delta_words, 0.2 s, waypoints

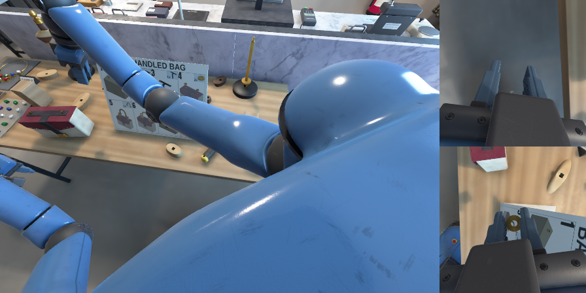R -457 360 467, -39 92 2, -8 -5 100, 23. L -687 536 182, -30 93 21, 47 -5 88, 36. Base. Head -39 61. Camera 1459, 0 87 49, 100 0 0

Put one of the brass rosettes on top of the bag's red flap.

R left 1 down 45 near 35 tipnear 2 ccw 1 tipleft 2 close 23 L right 0 B500500500
